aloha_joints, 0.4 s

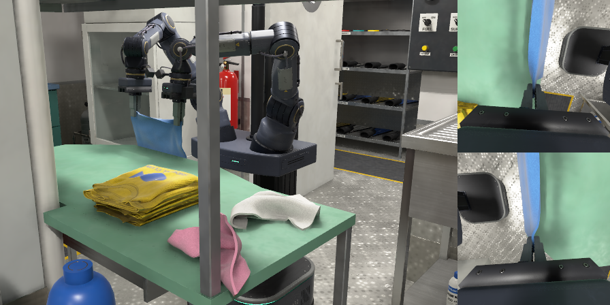R joints -3 27 23 88 -31 74 -57, 489 -132 983, 8 0 -100, 100 1 8, 3. L joints 9 37 50 86 -47 82 -41, 490 91 981, 9 0 -100, -100 -1 -9, 4. Torso joints 435. Base. Camera 1480 1181 1267, -72 -64 -26, -66 75 0
[0.154, 0.640, 0.873, 1.505, -0.821, 1.425, -0.708, 0.04, -0.052, 0.467, 0.393, 1.529, -0.549, 1.290, -1.001, 0.03, 0.435, 0.000, 0.000, 0.000]

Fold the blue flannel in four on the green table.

[0.113, 0.725, 0.823, 1.378, -0.884, 1.420, -0.760, 0.00, -0.053, 0.567, 0.372, 1.401, -0.588, 1.274, -1.037, 0.00, 0.435, 0.000, 0.000, 0.000]
